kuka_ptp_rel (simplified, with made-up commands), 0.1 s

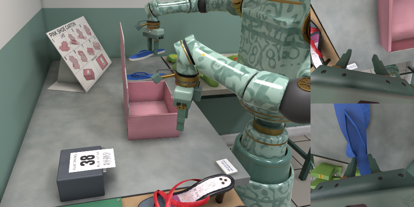R joints 55 79 -52 100 115 -106 21, 421 -479 131, 0 -1 -100, 53 -85 0, 34. L joints 72 43 -70 109 114 -120 76, 459 193 124, 1 -1 -100, -45 -89 0, 62. Torso joints 321. Base. Camera 681 825 534, -19 -86 -47, -98 20 3

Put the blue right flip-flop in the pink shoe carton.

R: PTP_REL {A1 2.83, A2 -2.14, A3 -2.43, A4 2.72, A5 0.47, A6 -1.75, A7 -0.35}
R: GRIP(27.9)
L: PTP_REL {A1 -3.09, A2 2.80, A3 1.17, A4 3.43, A5 -1.39, A6 0.18, A7 -7.27}
SET_torso({t1 1.4})
